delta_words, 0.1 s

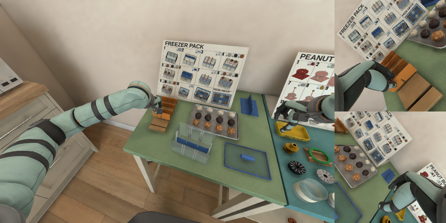R 363 343 267, 0 100 0, 19 0 98, 25, tips 13 13 105, 13 65 105, 5 37 62. L -59 439 415, 0 100 0, -33 0 -94, 0, tips 12 -36 104, 21 -45 105, 6 -46 105. Base. Camera 499, -2 72 69, 100 3 0

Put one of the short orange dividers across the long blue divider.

R tipaway 0 close 1t500500500i500500500 L right 3 up 20 near 3 tipaway 1 cw 7t506464476i495517491m498518489 B500500500
